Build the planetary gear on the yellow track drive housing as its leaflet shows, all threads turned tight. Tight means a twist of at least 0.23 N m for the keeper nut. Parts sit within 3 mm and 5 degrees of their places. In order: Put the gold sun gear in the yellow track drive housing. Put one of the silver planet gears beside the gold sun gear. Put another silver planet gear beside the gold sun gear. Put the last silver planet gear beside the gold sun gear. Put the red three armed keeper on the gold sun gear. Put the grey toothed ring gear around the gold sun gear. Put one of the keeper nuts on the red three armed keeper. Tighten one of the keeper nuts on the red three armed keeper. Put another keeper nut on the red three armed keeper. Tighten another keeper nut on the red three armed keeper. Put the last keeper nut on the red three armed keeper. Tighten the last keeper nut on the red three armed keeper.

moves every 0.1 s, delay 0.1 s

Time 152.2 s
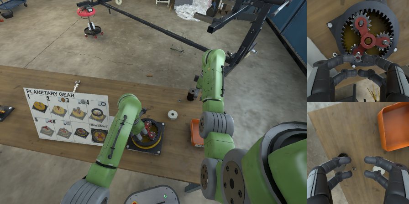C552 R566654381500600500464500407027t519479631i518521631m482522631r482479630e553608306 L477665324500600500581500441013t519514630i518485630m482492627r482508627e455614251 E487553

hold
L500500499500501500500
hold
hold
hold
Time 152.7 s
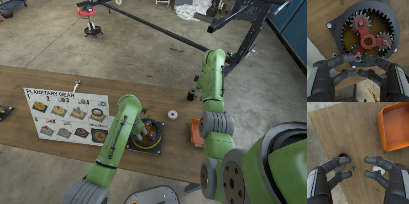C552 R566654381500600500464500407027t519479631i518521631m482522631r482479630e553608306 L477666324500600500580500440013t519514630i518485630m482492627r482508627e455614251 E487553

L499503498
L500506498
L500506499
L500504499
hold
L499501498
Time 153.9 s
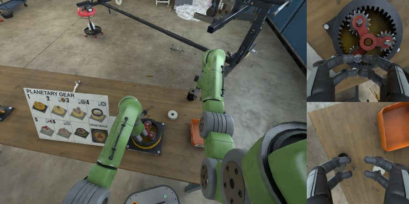C552 R566654381500600500464500407027t519479631i518521631m482522631r482479630e553608306 L477668325500600500573500432013t519514630i518485630m482492627r482508627e455616251 E487553

L497500501500520500500
L497500502500520500500
L497500502500520500500
L497500502500520500500
L498500501500519500500t500496499i500506498
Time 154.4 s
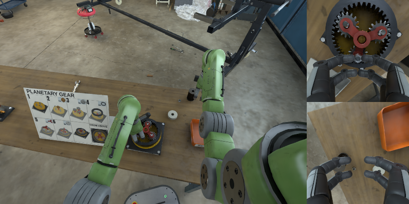C552 R566654381500600500464500407027t519479631i518521631m482522631r482479630e553608307 L476669326500600500543500410013t519514630i518486629m482492627r482508627e455617253 E487553

L498500501500512500500t500499500i500502500
Lt500501500i500499500m500499500r500501500e500518503
Lt500501500m500498500r500502500
Lt500502499i500498499m500497500r500503500e500515502
L500500499t500502500i500497500m500497500r500503500
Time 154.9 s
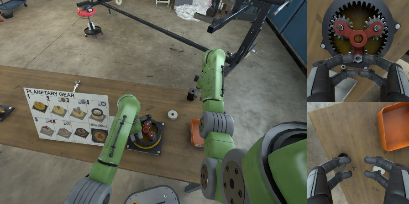C552 R566654381500600500464500407027t519479631i518521631m482522631r482479630e553608306 L476669327500600500533500406016t519516630i518484630m482491627r482509627e455618253 E487553

Lt500504500i500496500m500496500r500504500e500513502
Lt500503500i500498500e500514502
Lt500501501m500495502r500505502
Li500501501m500495503r500505503
L499499499i500500501m500495503r500505503
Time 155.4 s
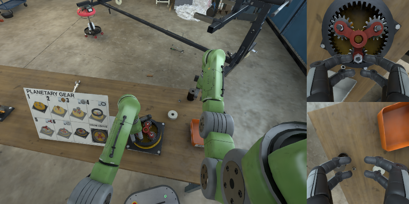C552 R566654381500600500464500407027t519479631i518521631m482522631r482479630e553608306 L476669327500600500534500406022t519519630i518481630m482486628r482514628e455621254 E487553

L497499502
L495498505m500498501
L489498505
L484499501
L491500488t499496498
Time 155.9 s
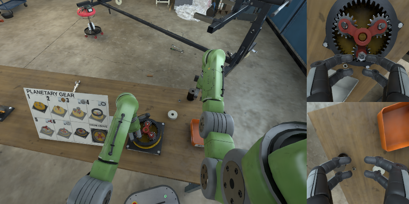C552 R565654381500600500464500407027t519479631i518521631m482522631r482479630e553608307 L472668328500600500533500406025t519522632i518481630m482482630r482518630e454621255 E487553

L503500476t499495497
L511500484t500498499
L513499501t501500500
L517499506t500501500
L519500504t500501500i500503499
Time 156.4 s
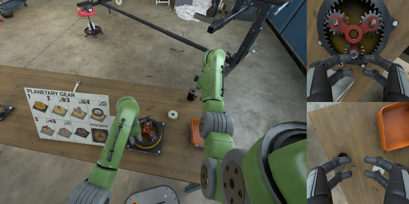C552 R566654381500600500464500407027t519479631i518521631m482522631r482479630e554608307 L477668325500600500534500406025t519518630i518477632m482482630r482518630e455620252 E487553

L510500512i500505498
L497499520i500506498
L488499511i500503499
L485500497i500501500
L480500493i500499500
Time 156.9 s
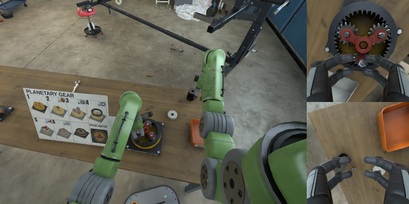C552 R565655381500600500464500407027t519479631i518521631m482522631r482479630e552608306 L476668329501600499534499406023t519521631i518482630m482482630r482518630e455620256 E487553

L476501494
L488500486t499495499
L502500477t499495499
L512500485t500499500
L515500501
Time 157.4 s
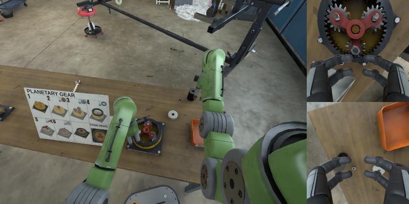C552 R566654381500600500464500407027t519479631i518521631m482522631r482479630e554608306 L474669323500600500534500406021t518518630i518481630m482482630r482518630e454620249 E487553

L518500505
L519500503i500503500
L508500511
L495499520i500506499
L488499512i500503499
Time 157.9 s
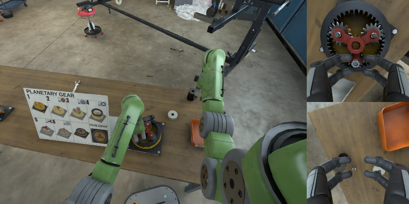C552 R566654381500600500464500407027t519479631i518521631m482522631r482479630e553608306 L478669329500600499534499406021t519518631i518481631m482482630r482518630e456619256 E487553

L485500497i500500499
L480500493i500499500
L477500494
L488499486t500495498
L503500477
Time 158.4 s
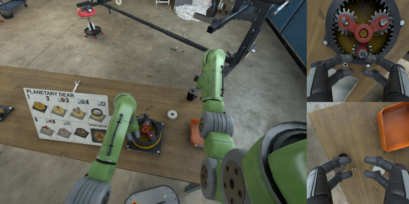C552 R565654381500600500464500407027t519479631i518521631m482522631r482479630e553608307 L471669328500600500534500406023t519520631i518481631m482482630r482518630e454619255 E487553

L512501486
L515499501t500501500
L517499505t500501500
L519500503i500503499
L509500511i500505498
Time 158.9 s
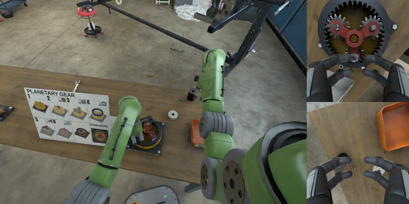C552 R566655381500600500464500407027t519479631i518521631m482522631r482479630e554608306 L479669325500600500534500406026t519519630i518477632m482482630r482518630e456619252 E487553

L496499520i500506498
L488499512i500502499
L485500497
L481500493i500499500
L479500495
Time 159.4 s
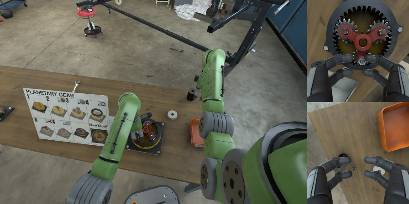C552 R565655381500600500464500407027t519479631i518521631m482522631r482479630e553608306 L474669328500600499534499406025t519523632i518482630m482482630r482518630e454619255 E487553

L489499486t500495498
L502500476t500495498
L512500486t500498500
L515499502
L518499506t500501500
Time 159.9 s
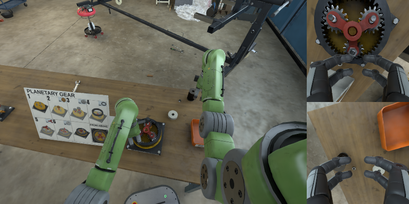C552 R566654381500600500464500407027t519479631i518521631m482522631r482479630e554608307 L475669324500600500534500406024t519518630i518478631m482482630r482518630e455619251 E487553

L518500503t500501500i500503499
L508500511i500505499
L495499520i500505498
L488499511i500502499
L485499497
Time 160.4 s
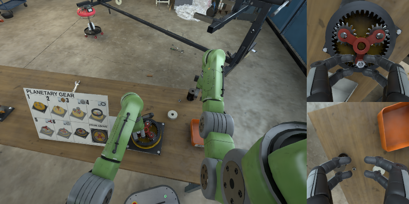C552 R566655381500600500464500407027t519479631i518521631m482522631r482479630e553608306 L477669330500600499534499406022t519520631i518482630m482482630r482518630e455617257 E487553

L481500493i500499501
L479500495
L489500486t499495498
L503500477t499495498
L512500485t500498500
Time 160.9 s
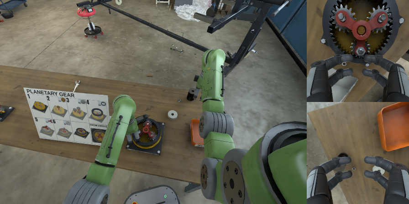C552 R566654381500600500464500407027t519479631i518521631m482522631r482479630e554608306 L473669324500600500534500406021t518518630i518481631m482482630r482518630e454618250 E487553

L514499501t500500501
L517499505
L518500503t500501500i500504498
L509500511
L496500520i500506498
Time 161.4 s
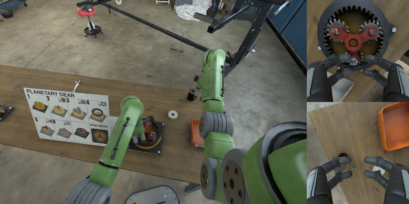C552 R566655381500600500464500407027t519479631i518521631m482522631r482479630e553608306 L479669326500600499534500406023t518519631i518480631m482482630r482518630e456617253 E487553

L488499512i500502499
L487499496i500500501
L491499489
L496500489t500497499
Le499518498
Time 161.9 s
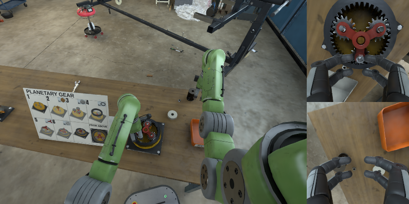C552 R565654381500600500464500407027t519479631i518521631m482522631r482479630e553608306 L475669327500600500534500406022t518519631i518482631m482482630r482518630e455617253 E487553

Le500517501
L500499499
Lt500501500
hold
hold
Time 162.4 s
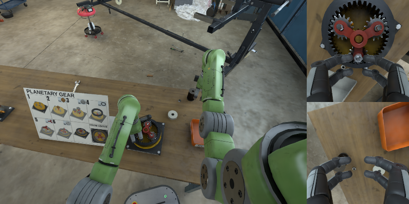C552 R566655381500600500464500407027t519479631i518521631m482522631r482479630e553608306 L476669326500600500534500406021t518519630i518482631m482482630r482518630e455620253 E487553

L497500502
L495500505
L489499506
L485499502
L491500488t500495499
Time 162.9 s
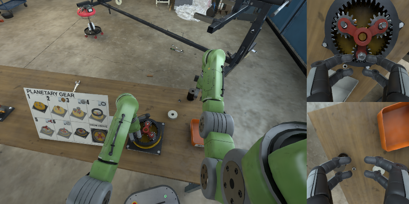C552 R565654381500600500464500407027t519479631i518521631m482522631r482479630e553608307 L472669328500600500533500406025t518522631i518482631m482482630r482518630e454620255 E487553

L503500476t500495498
L511499484t500498499
L514499501t501500500
L517500506t500501501i500501499
L519500504
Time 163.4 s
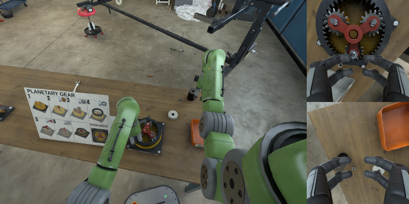C552 R566654381500600500464500407027t519479631i518521631m482522631r482479630e554608307 L477669325500600500534500406025t519518630i518477632m482482630r482518630e455620252 E487553

L509500511500501500500i500505497
L496500520i500506497
L488499512i500502499
L485499497
L481499493i500499501
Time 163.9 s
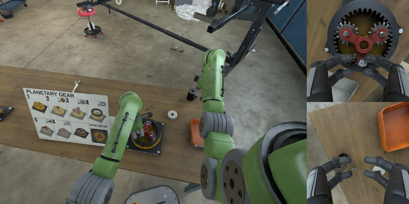C552 R565655381500600500464500407027t519479631i518521631m482522631r482479630e553608306 L476669329500600500533500406023t518521632i518482630m482482630r482518630e455619255 E487553

L479500495t500497498
L489500486t500495498
L503500477t500495498
L512500485t500499499
L515499501t500501500
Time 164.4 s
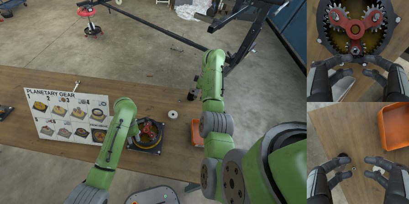C552 R566654381500600500464500407027t519479631i518521631m482522631r482479630e554608306 L473669323500600500533500406020t518518630i518482630m482482630r482518630e454620250 E487553

L518499505
L518500503
L508500511i500506498
L496499520i500506498
L488498512i500503499
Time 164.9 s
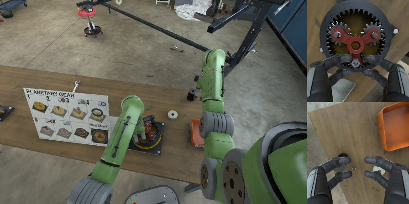C552 R566654381500600500464500407027t519479631i518521631m482522631r482479630e553608306 L478669329500600500534500406022t518519630i518482630m482482630r482518630e456618256 E487553

L485499497i500500501
L480500493t500499500i500499500
L477501494t500496499
L488500486t500495499i500499500
L503500477t500495498
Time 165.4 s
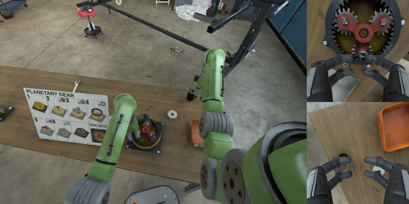C552 R565654381500600500464500407027t519479631i518521631m482522631r482479630e553608307 L471669328500600500533500406023t518520631i518482630m482482630r482518630e454619254 E487553

L513499486t500499499
L515499501t500501500
L517499505
L519500503
L509500512i500506498
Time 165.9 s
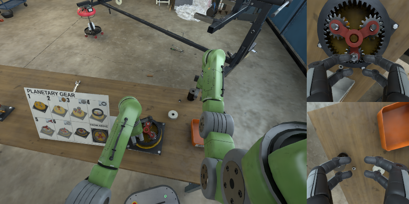C552 R566654381500600500464500407027t519479631i518521631m482522631r482479630e554608306 L479669325500600500534500406026t518519630i518477632m482482630r482518630e456618252 E487553

L496500520i500506498
L488499512i500503499
L485499497i500500501
L481499493i500499500
L479500495t500496498
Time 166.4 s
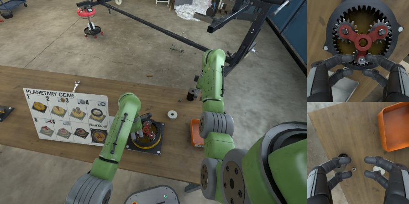C552 R565655381500600500464500407027t519479631i518521631m482522631r482479630e553608306 L474669328500600500533500406025t519523632i518482631m482482630r482518630e454618255 E487553

L489500486t500494498
L503500477
L512499486t500499500
L514499501
L518499505
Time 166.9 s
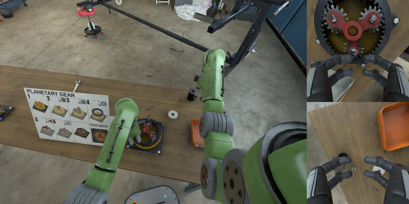C552 R566654381500600500464500407027t519479631i518521631m482522631r482479630e554608307 L475669324499600500534500406023t519518630i518479631m482482630r482518630e455618250 E487553

L521500504t500501500
L511501512i500505499
L497500520i500506499
L488498511i500503500
L486499496i500501500
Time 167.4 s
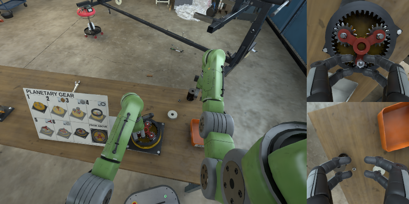C552 R565655381500600500464500407027t519479631i518521631m482522631r482479630e553608306 L477669330500600499534499406021t519519631i518482630m482482630r482518630e455617256 E487553

L490500488i500499500
L494500488
L498500493t500497499
Lt500499500
hold
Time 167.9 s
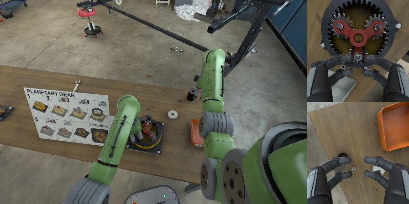C552 R566654381500600500464500407027t519479631i518521631m482522631r482479630e554608307 L476669327500600500533500406021t519518630i518482630m482482630r482518630e455617253 E487553

hold
Le500517502
Le500517502
hold
Le500507501
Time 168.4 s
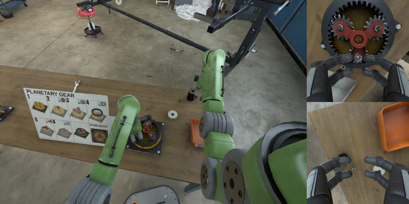C552 R566654381500600500464500407027t519479631i518521631m482522631r482479630e553608306 L476669327500600500533500406021t519518630i518481630m482482630r482518630e455620253 E487553

hold
hold
L500499499500502500500t500501500m500499500r500501500
L499500499500505500500t500497500i500503500m500503500r500498500
L499500499t500495500i500505500m500505500r500495500
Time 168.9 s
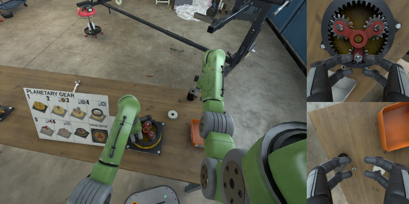C552 R566654381500600500464500407027t519479631i518521631m482522631r482479630e553608306 L476669327500600500530500405021t519518631i518482630m482482631r482518630e455621254 E487553

hold
Lt500496500i500505500m500505500r500495500
Lt500502500i500499500m500505500r500495500
Lm500505500r500495500
Li500499499m500505500r500495500
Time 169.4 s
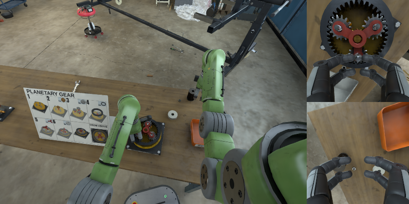C552 R566654381500600500464500407027t519479631i518521631m482522631r482479630e553608306 L476669327500600500529500404016t519516631i518484631m482489631r482511630e455621254 E487553

Lm500505500r500495500
Lm500505500r500495500
Lt500496498i500504498m500504498r500497498
Lt500489495i500514493m500512492r500488492
Lt500494500i500504501m500503500r500497500
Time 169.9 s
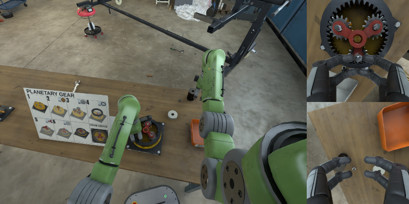C552 R566654381500600500464500407027t519479631i518521631m482522631r482479630e553608306 L476669327500600500529500404015t519515630i518485630m482494631r482507630e455621254 E487553

Lt500496499i500505498m500506497r500494497
Lt500491495i500513493m500514491r500486491
Lt500485489i500522484m500522482r500478482
Lm500522482
L499500499500502500500t500484490i500524485m500523483r500477484
L499500501500510500500
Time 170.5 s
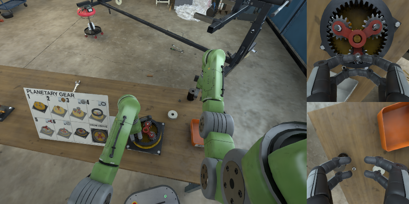C552 R566654381500600500464500407027t519479631i518521631m482522631r482479630e553608306 L476669327500600500529500404012t519513630i518486630m482495630r482505629e455621254 E487553

L499500502500518500500i500524484
L499500503500523500500r500478483
L500500503500524500500
L500500503500524500500
L500500502500523500500
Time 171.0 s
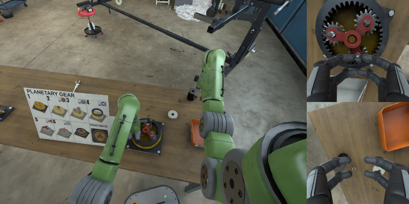C552 R566654381500600500464500407027t519479631i518521631m482522631r482479630e553608307 L476669328500600500495500400012t519513631i518486631m482495630r482505630e455622256 E487553

L500501502500520500500
L500501502500516500500
L499501501500512500500
L498501500500509500500
L498501500
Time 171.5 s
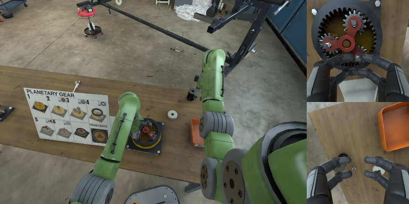C552 R566654381500600500464500407027t519479631i518521631m482522631r482479630e553608307 L476669330500600500468500405013t520514632i518485631m482495630r482505630e455623257 E487553

hold
L498501499501501500500
hold
hold
Le501505503
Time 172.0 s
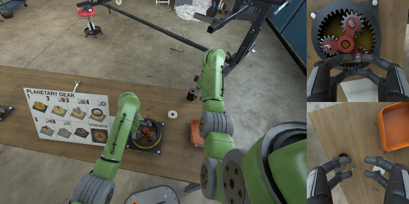C552 R565654381500600500464500407027t519479631i518521631m482522631r482479630e553608307 L476669330501600500464500407013t520514632i518485631m482495630r482505630e455623257 E487553

hold
hold
Lt499486491i501519488m500518487r500482488
Lt500495497i500507496m500507496r500493496
Lt500501500i500500501m500500501r500500501
Lt500502500i500499500m500499500r500501500
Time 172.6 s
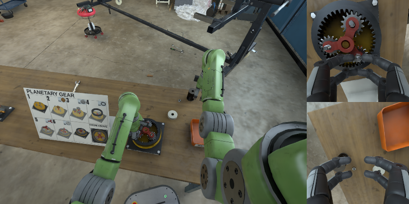C552 R565654381500600500464500407027t519479631i518521631m482522631r482479630e553608307 L476669330501600500464500407013t520514632i518485631m482494631r482505630e455624257 E487553

Lt500503500i500498500m500499499r500502499
L498501499t500503500i500497500m500498499r500502499
Lt500505500i500494500m500494499r500506499
Lt499507499i500491500m500488500r500511500
Li500494500r500511500
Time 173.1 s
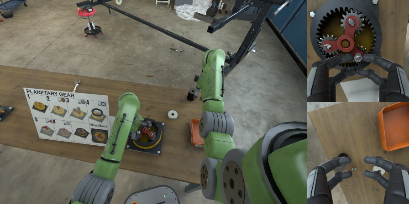C552 R566654381500600500464500407027t519479631i518521631m482522631r482479630e553608306 L476669330501600500463500407020t520518631i518482631m482491631r482508630e456624257 E487553

Lt499500499i500499499
Lt500497500i500503500m500497500
Lt500496500i500504500
L499499499500498500500
L498499497500489500500
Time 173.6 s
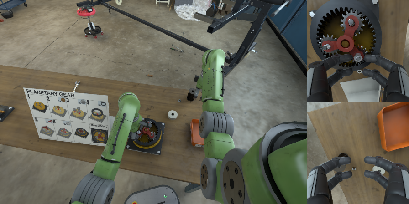C552 R566654381500600500464500407027t519479631i518521631m482522631r482479630e553608306 L476669330500600500464500407025t519520631i518480631m482481631r482519630e456624257 E487553

L498500495500478500500
L499500494500473500500
L499499495500474500500t500498500i500503500m500503500r500498500
L499499496500483500500t500496500i500505500m500505500r500495500
Li500505500m500505500
